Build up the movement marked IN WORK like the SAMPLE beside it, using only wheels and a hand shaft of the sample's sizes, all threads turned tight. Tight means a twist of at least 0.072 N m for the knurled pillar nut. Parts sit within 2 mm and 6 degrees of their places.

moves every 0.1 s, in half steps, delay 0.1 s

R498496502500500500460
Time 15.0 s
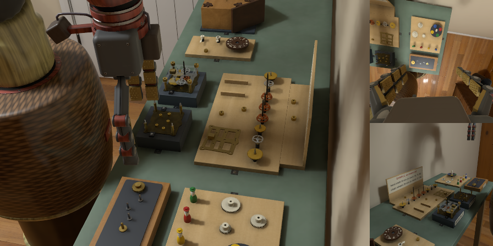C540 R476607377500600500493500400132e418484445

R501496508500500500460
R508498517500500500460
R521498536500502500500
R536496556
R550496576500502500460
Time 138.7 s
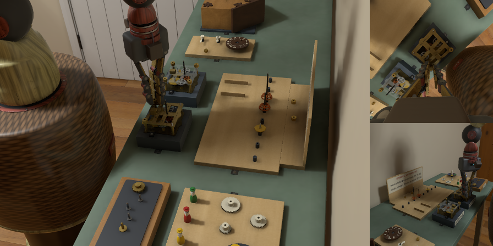C540 R470665475499600500410499456009e424503471

R498496500500556498500
R498496500500540500500
R498496500502538500500
R498496498502538500500
R498496500500542500500
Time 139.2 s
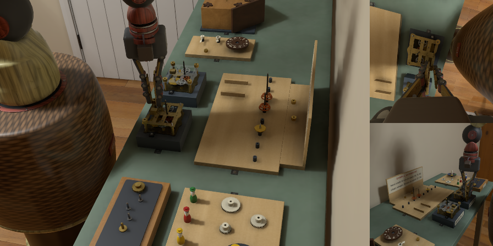C540 R470665476500600500400500502009e424502471

R498496500500564500500
R498496500500592498500
R498496500500608498500
R500496500500606500507
R500496500500576500500
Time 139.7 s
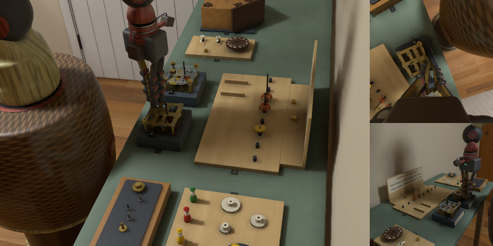C540 R470665476500600500425500566009e424502471

R498496500500542500500
R498496498500522498500
R498496498502518498500
R498496500502518500500
R498498498500516500500
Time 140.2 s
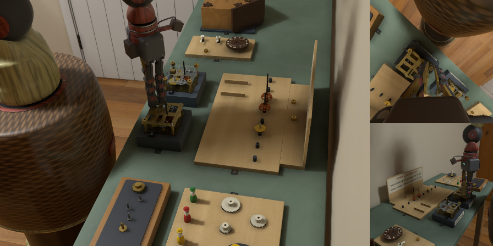C540 R471665476500600500451500587016e423502471

R500498498500510500500
R498496498500500500500
R498496498500480500500
R498496498500456500500
R498498498500426500500
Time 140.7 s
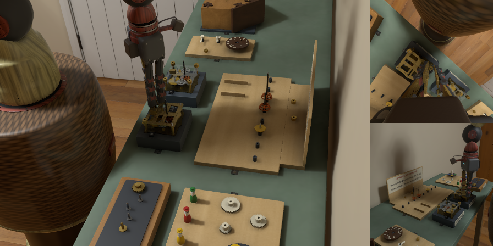C540 R471665476500600500449500586016e424502471

R498498498500402500500
R497498496500390500500
R497496496502388500500
R497496496502388500500
R498496498500388500500
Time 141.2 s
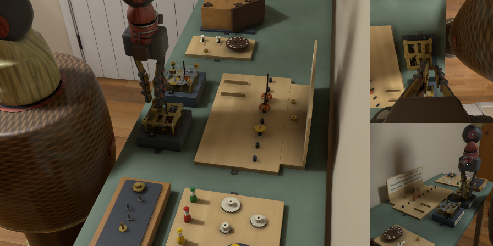C540 R471665476500600500401500516016e424502470

R498498498500386500500
R498498498500386500500
R497498496500388500500
R500496498500388500500
R500496498500388500500
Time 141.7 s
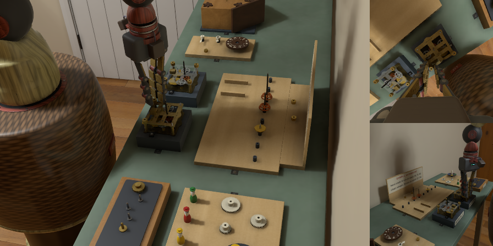C540 R471665476500600500426500433016e423502470

R500498498500388500500
R498498498500388500500
R498498498500388500500
R498496498500388500500
R500498498500388500500
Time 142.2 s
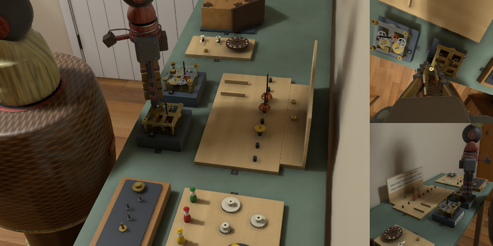C540 R471665475500600500524500403016e424502471

R500498498500386500500
R500498498500386500500
R498496500500388500500
R498496500500388500500
R498498498500388500500
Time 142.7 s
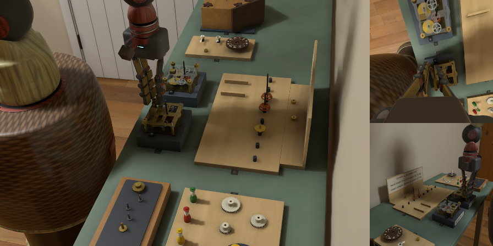C540 R471665476500600499594500466016e424502471

R498498498500392500491
R498498498500410500500
R498498500500434500500
R498498498500464500500
R498498498
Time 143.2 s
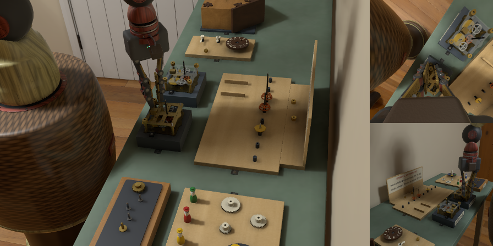C540 R471665476500600499591500542012e424502471

R500498498502498500500
hold
hold
hold
R498498498500522500500
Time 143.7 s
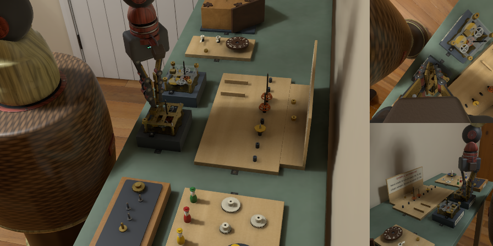C540 R471665476500600500590500544009e425502471

R498498498500546500500
R498498498500576500500
R498498498500598500500
R498498498500610500500
R498496498500612500500
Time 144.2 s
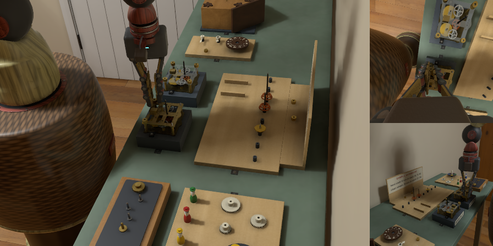C540 R471665476500600500599500488009e425502471

R498496498500614500500
R498496498500614500500
R498496498500612500500
R498496498500612500500
R498496498500612500500
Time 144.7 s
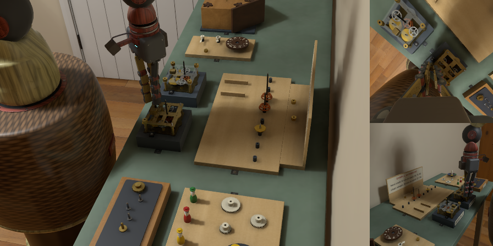C540 R471665475500600500545500411009e425502470

R498496498500612500500
R498496498500612500500
R498496500500614500500
R498496500500614500500
R498496500500612500500
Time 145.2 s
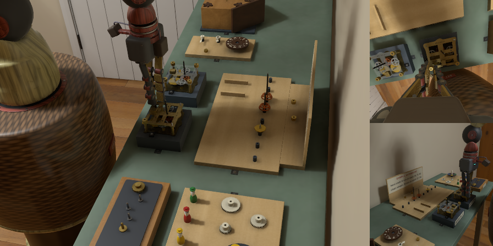C540 R471665475500600500450500414009e425502470

R498496500500612500500
R498496500500612500500
R498496500500612500500
R498496500500612498500
R498496500500612498500
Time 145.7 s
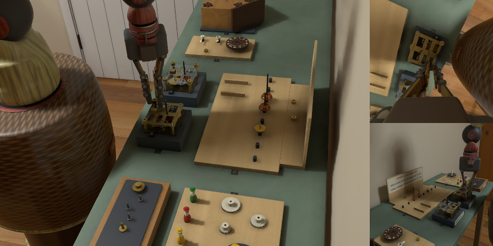C540 R470665476499600500400499494009e425502471

R498496500500612500500
R500496500500614500500
R500496500500610500507
R500496500500590498500
R500496500500566498500
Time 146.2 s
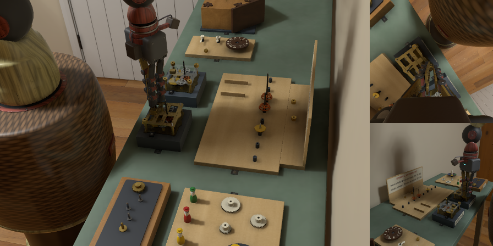C540 R471665476500600500438500579009e425502471

R498496500500536500500
R498494498502510500500
R498496498502480500500
R497496496500454500500
R498498498500424500500
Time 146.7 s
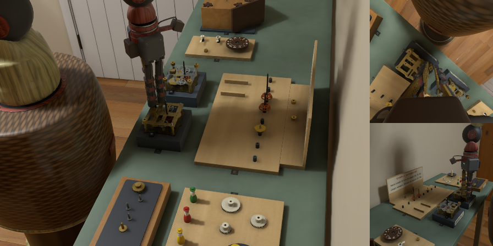C540 R471665476500600500449500586016e424502471

R498498498500402500500
R498498498500390500500
R497496496500388500500
R497496496502388500500
R497498496502388500500
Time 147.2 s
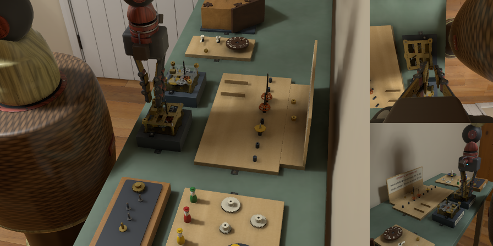C540 R471665476500600500403500525016e424502471

R498498498500388500500
R498498498500388500500
R498496498500388500500
R500496498502388500500
R500496498500388500500
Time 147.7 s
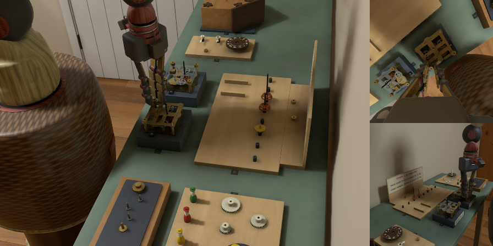C540 R470665476500600500432500426016e424502471

R500498498500388500500
R498498498500386500500
R498498498500386500500
R498498498500388500500
R500498498500388500500
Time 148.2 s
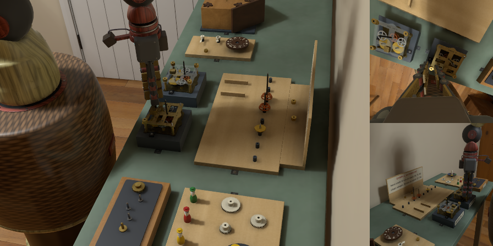C540 R471665476500600500524500403016e424502471

R500496498500388500500
R500496498500388500500
R498498498500388500500
R498498500500388500500e500502500
R498498500500388500500
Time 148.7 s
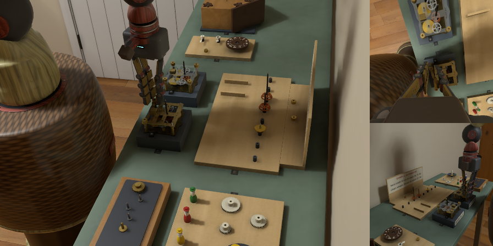C540 R471665476500600499594500466016e425502471

R498498498500390500484
R498498498502410500500
R498498498502434500500
R500498498500464500500
hold
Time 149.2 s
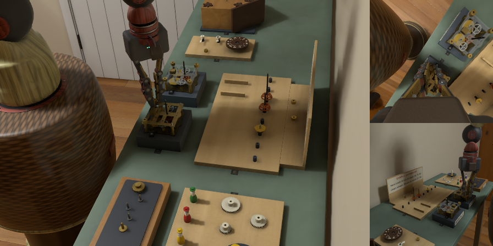C540 R471665476500600500592500538011e424502471

hold
R498496498500522500500
R498496498500546500500
R498496498500576500500
R498496498500598500500
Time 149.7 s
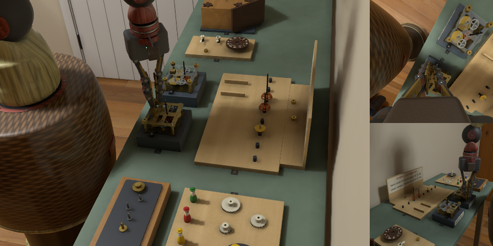C540 R471665476500600500595500530009e425502471

R498496498500610500500
R498496498500612500500
R498496498500612500500
R498496498500612500500
R498496498500612500500
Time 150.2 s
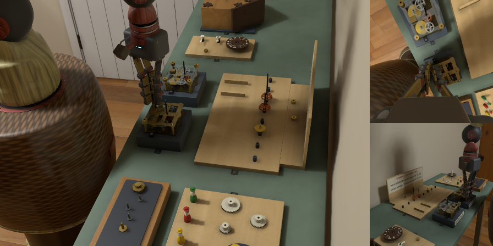C540 R471665475500600500576500435009e425502471

R498496498500606500500
R498496498500582500500
R498496498500556500500
R498496498500540498500
R498496500500538498500
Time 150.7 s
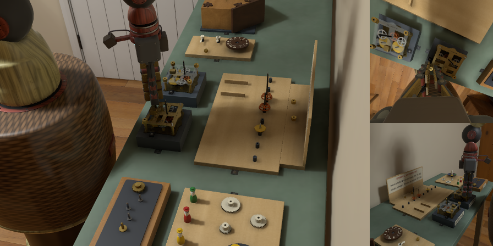C540 R471665475499600500517500401009e425502470

R498496500500536500500
R498496500500542500500
R498496500500566500500
R498496500500592500500
R498496500500608500500
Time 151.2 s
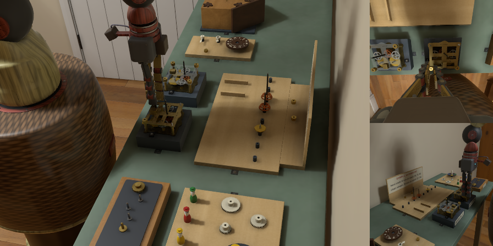C540 R471665475500600500468500405009e424502471

R498496500500612500500
R498496500500612500500
R498496500500608498500
R498496500500590498500
R498496500500568500500
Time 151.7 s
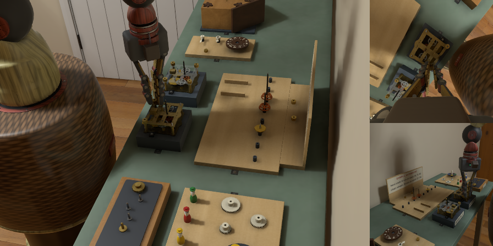C540 R470665476500600500404500471009e424502471

R498496500502546500500
R498496500502532500500
R498496500500526500500
R498496500500526500500
R498496500500524500500
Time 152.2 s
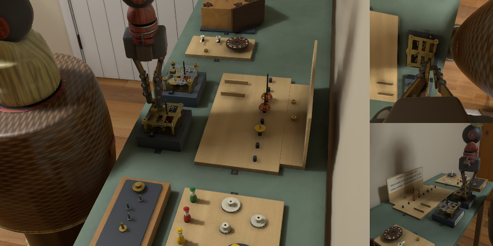C540 R470665476500600500400500506009e424502471

R498496500500524500500
R498496500500524500500
R498496500500526498500
R498496500500526498500
R498496500502526500500
